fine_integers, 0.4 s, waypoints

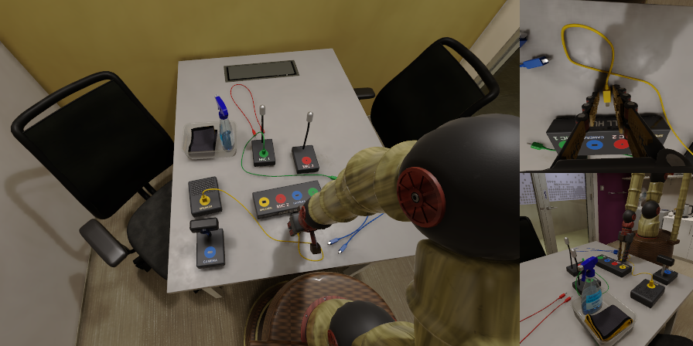R 339 79 25, 20 5 -98, -27 96 0, 28. Base. Head 3 58. Camera 42 196 855, 53 3 -85, 5 -100 0
33949,7939,2454,-4063,29084,397,2794,0,0,0,538,10132

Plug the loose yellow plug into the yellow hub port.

32562,7664,2654,-4094,29094,364,2815,55,-37,0,513,10132
